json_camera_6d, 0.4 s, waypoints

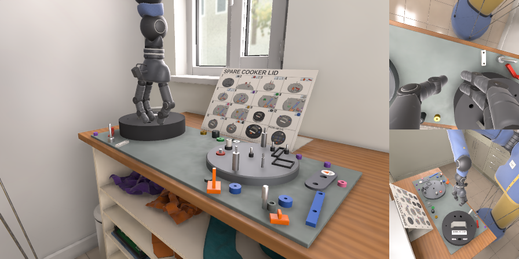R -128 -40 761, -5 95 30, -82 -21 53, 27, tips 0 -26 176, 15 24 178, -15 24 178. Base. Camera 278, -1 -96 -27
{"arm": {"position": [-0.128, -0.040, 0.761], "rotation": [-0.572, 0.221, -0.790, -0.819, -0.209, 0.535], "gripper": 0.027, "thumb": [0.000, -0.026, 0.176], "index": [0.015, 0.024, 0.178], "middle": [-0.015, 0.024, 0.178]}, "base": [0.000, 0.000, 0.000]}

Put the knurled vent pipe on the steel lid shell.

{"arm": {"position": [-0.284, -0.053, 0.811], "rotation": [-0.119, 0.274, -0.954, -0.992, -0.060, 0.107], "gripper": 0.028, "thumb": [0.000, -0.026, 0.176], "index": [0.015, 0.025, 0.178], "middle": [-0.015, 0.024, 0.178]}, "base": [0.000, 0.000, 0.000]}
